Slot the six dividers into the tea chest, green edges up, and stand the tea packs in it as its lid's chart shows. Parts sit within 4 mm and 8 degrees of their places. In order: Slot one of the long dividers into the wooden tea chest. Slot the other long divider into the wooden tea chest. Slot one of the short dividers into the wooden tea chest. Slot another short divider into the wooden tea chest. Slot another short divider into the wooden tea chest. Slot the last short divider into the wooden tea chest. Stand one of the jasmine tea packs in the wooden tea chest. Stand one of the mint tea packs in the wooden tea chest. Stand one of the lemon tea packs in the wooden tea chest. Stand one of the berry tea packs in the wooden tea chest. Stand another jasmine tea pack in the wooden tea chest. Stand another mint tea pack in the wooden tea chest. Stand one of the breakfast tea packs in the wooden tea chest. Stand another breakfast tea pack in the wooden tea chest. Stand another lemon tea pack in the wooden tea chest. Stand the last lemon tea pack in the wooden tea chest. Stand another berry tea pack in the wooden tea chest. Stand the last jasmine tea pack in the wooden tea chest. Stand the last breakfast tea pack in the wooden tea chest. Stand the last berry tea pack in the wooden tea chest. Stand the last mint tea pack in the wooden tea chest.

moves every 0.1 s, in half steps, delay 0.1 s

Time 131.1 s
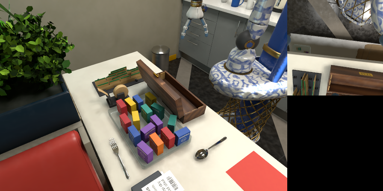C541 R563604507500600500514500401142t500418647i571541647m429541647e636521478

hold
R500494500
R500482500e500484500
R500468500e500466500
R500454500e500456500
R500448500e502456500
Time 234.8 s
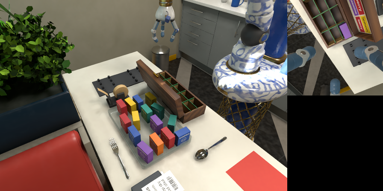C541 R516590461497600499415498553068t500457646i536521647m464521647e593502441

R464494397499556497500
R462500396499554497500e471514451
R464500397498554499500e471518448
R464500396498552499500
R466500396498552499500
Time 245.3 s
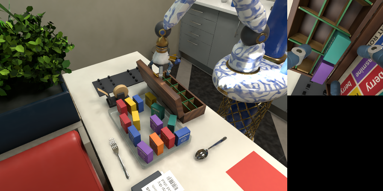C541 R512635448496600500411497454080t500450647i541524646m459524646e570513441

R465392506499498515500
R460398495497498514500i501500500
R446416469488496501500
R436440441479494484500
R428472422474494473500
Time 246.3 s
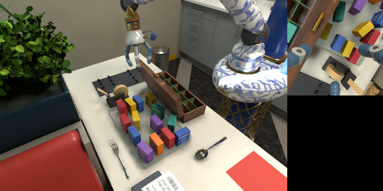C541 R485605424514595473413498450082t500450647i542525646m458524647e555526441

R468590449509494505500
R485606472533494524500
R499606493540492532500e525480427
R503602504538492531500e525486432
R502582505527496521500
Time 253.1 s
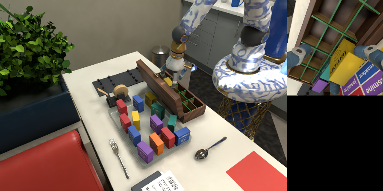C541 R527635432494599512411500454073t500450647i537520647m464520646e581509428

R502510496498498499500
R499510502495498497500
R496514507491500495500
R497518510489500494500
R496524512488500493500
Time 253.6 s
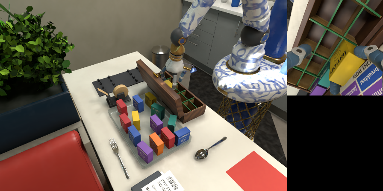C541 R527638432497600507411500454073t500450647i537520647m464520646e578510429

R496526512488500493500
R496522507491500495500
R498514504494500499500
hold
hold
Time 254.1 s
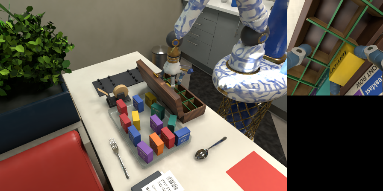C541 R526644433500600499411500454073t500450647i537520647m464520646e572513434

hold
Ri506504500m493504500
Ri510506500m488507500
Ri513507500m487507500
Ri506503500m493504500
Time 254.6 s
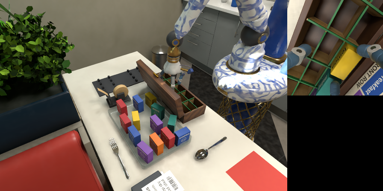C541 R526644434500600499411500454083t500450647i543524647m457525646e571513435

Ri499500499m501499500
Ri495498499m505498500
Rm505498500
hold
Rm502499500
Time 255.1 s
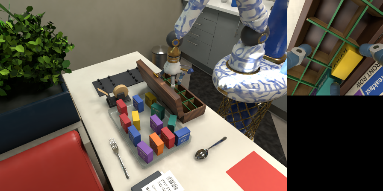C541 R526644434500600499411500454083t500450647i543525646m457525646e572513435

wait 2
R500492500t500505500i495498500m504497500
R500484500
R502472501t500505500i496498500m504497500
R500458500i497498500m503498500
R500440500501500498500t500508498i490494498m511494498
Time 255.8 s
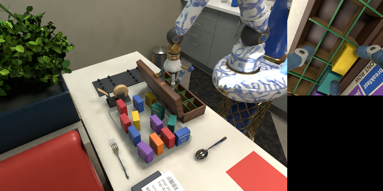C541 R526639434500600499411500454073t500456647i539523646m461522646e574511435

R500422500t500502500i498499500m502499500
R498408490
R495402475500498500500i504502501m496503501
R490416445
R484438419m499501500
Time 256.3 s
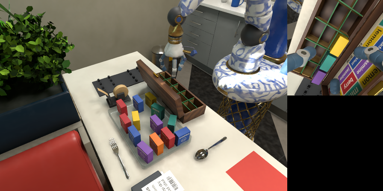C541 R525617430500600500412500453068t500458647i536521646m464521646e588504437

R481466399501498498500
R481486390
R481496390
R481500390497498501500
R481502390
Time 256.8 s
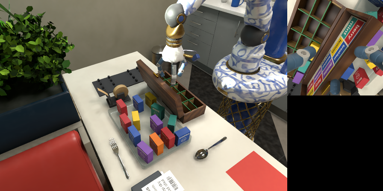C541 R521610403501600501412501452069t500458647i537521646m463521646e586506430

R479500390e473528443
R479500390500498500500e473532440
R482504389
R482520396499498502500
R482540405
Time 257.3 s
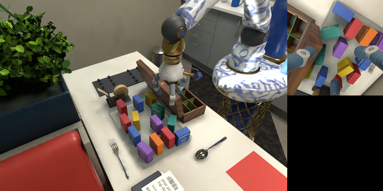C541 R515611374501600501413501451069t500458647i537521646m463521646e578514415

R486568427497498501500
R490592454
R495600479
R498596495499498502500
R499574502
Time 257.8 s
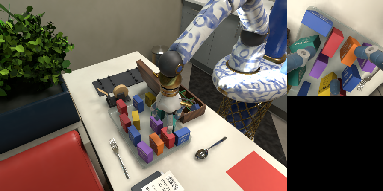C541 R513632360501600501413501450069t500458647i537521646m463521646e570528403

R498550504
R499526502
hold
hold
hold
